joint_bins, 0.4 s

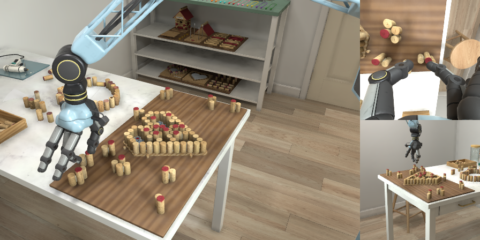R joints 23 71 30 70 -36 48 -50, 878 -90 112, 1 3 -100, 44 90 3, 29, tips 0 -27 176, 30 124 157, 0 25 178, -30 123 158. Torso joints 651. Camera 534 640 722, 7 -84 -54, -99 -10 2

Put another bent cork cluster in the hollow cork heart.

119 133 125 119 130 129 139 50 128 128 128 128 128 128 128 128 128 128 128 128 128
